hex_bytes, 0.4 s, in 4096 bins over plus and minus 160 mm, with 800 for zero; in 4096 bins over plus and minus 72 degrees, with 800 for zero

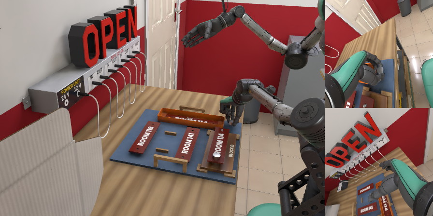R 143 316 1268, -51 39 -77, -71 31 63, 96, tips 15 -12 123, 21 106 124, 4 106 125, -13 107 122, -28 104 102. L 293 596 1068, -1 100 0, 22 0 -98, 18, tips 15 -30 124, 24 -64 125, 6 -62 124, -9 -40 63, -21 -39 57. Base. Camera 633, 1 45 89, 100 -2 0

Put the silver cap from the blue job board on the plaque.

8008008008008008000008008008008008008008008008008008008008008008007B18416127FC8034FAF8A8008008007FE80C7FE80180D7FF7F58047C98027FF7DD800800800
